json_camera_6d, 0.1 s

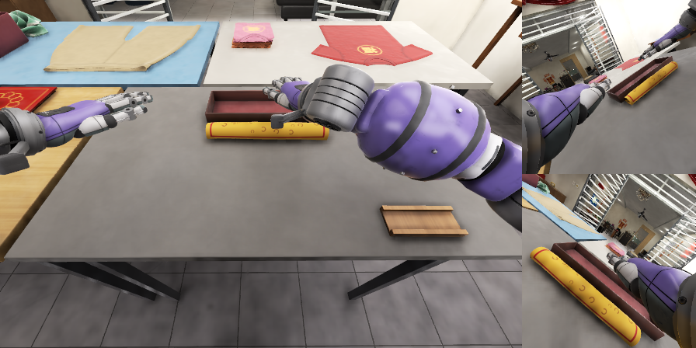R 61 -126 500, -6 35 93, -18 -92 34, 30, tips 56 103 75, 27 143 97, 4 153 102, -17 145 97. L -262 -60 425, 28 36 89, -32 91 -27, 30, tips 56 -103 74, 27 -144 97, 4 -153 102, -17 -145 97. Base. Camera 389, 0 -62 -79
{"right": {"position": [0.061, -0.126, 0.500], "rotation": [-0.982, 0.149, -0.115, -0.179, -0.924, 0.337], "gripper": 0.030, "thumb": [0.056, 0.103, 0.075], "index": [0.027, 0.143, 0.097], "middle": [0.004, 0.153, 0.102], "ring": [-0.017, 0.145, 0.097]}, "left": {"position": [-0.262, -0.060, 0.425], "rotation": [0.907, 0.207, -0.367, -0.318, 0.908, -0.272], "gripper": 0.030, "thumb": [0.056, -0.103, 0.074], "index": [0.027, -0.144, 0.097], "middle": [0.004, -0.153, 0.102], "ring": [-0.017, -0.145, 0.097]}, "base": [0.000, 0.000, 0.000]}

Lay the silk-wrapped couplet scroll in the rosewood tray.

{"right": {"position": [0.061, -0.126, 0.500], "rotation": [-0.982, 0.149, -0.115, -0.179, -0.924, 0.337], "gripper": 0.030, "thumb": [0.057, 0.103, 0.075], "index": [0.027, 0.143, 0.098], "middle": [0.004, 0.153, 0.102], "ring": [-0.017, 0.144, 0.097]}, "left": {"position": [-0.262, -0.060, 0.425], "rotation": [0.907, 0.208, -0.367, -0.318, 0.908, -0.272], "gripper": 0.030, "thumb": [0.056, -0.103, 0.074], "index": [0.027, -0.143, 0.097], "middle": [0.004, -0.153, 0.102], "ring": [-0.017, -0.144, 0.098]}, "base": [0.000, 0.000, 0.000]}
